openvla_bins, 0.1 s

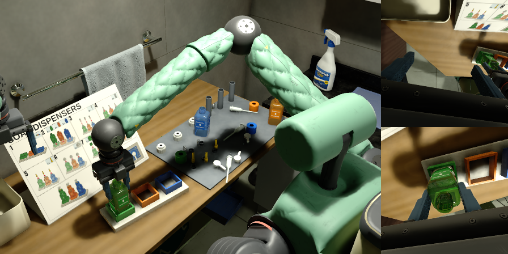R -218 188 1169, 1 80 60, 78 -38 50, 51. L -451 79 978, 1 81 59, 80 -36 49, 110. Camera 1776, -1 -81 -59

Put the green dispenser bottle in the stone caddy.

127 131 129 128 128 128 110 128 128 128 128 128 128 255
